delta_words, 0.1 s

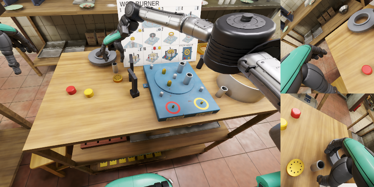R -116 347 491, 0 100 -2, -98 0 18, 58, tips 15 10 125, 24 83 125, 7 84 125, -10 40 66, -22 39 59. L -374 247 338, 0 100 0, 18 0 -98, 96, tips 15 12 123, 21 -106 124, 4 -106 125, -13 -107 122, -28 -104 102. Base. Head -10 42. Camera 425, 2 78 63, 100 -3 0

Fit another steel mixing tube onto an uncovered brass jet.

R down 6 near 1 tipaway 0 close 7t500505500i500495500m500495500l501500500 L right 0 B500500500
